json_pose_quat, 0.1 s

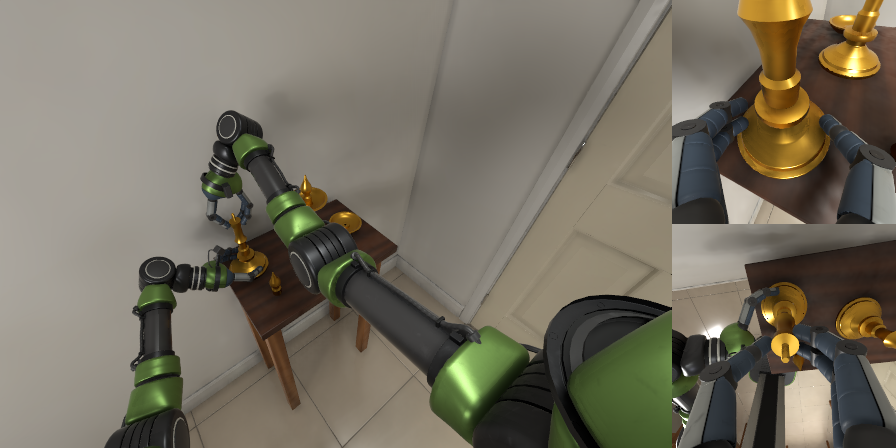R 726 24 989, 0 0 -100, 26 -96 0, 22, tips 0 -20 146, 12 18 147, -12 19 148. L 719 28 830, 59 -66 -46, -78 -62 -11, 79, tips 0 49 145, 12 -47 147, -12 -48 147. Base. Camera 112 -29 1478, 69 -26 -67, -36 -93 0
{"right": {"position": [0.726, 0.024, 0.989], "rotation": [0.002, 0.991, 0.132, 0.002], "gripper": 0.022, "thumb": [0.000, -0.020, 0.146], "index": [0.012, 0.018, 0.147], "middle": [-0.012, 0.019, 0.148]}, "left": {"position": [0.719, 0.028, 0.830], "rotation": [0.181, 0.757, -0.397, 0.486], "gripper": 0.079, "thumb": [0.000, 0.049, 0.145], "index": [0.012, -0.047, 0.147], "middle": [-0.012, -0.048, 0.147]}, "base": [0.000, 0.000, 0.000]}

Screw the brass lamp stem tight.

{"right": {"position": [0.727, 0.024, 0.987], "gripper": 0.008, "thumb": [0.000, -0.015, 0.143], "index": [0.012, 0.017, 0.145], "middle": [-0.012, 0.015, 0.145]}, "left": {"position": [0.719, 0.028, 0.826], "rotation": [0.180, 0.758, -0.398, 0.484], "gripper": 0.076, "thumb": [0.000, 0.047, 0.146], "middle": [-0.012, -0.045, 0.147]}}
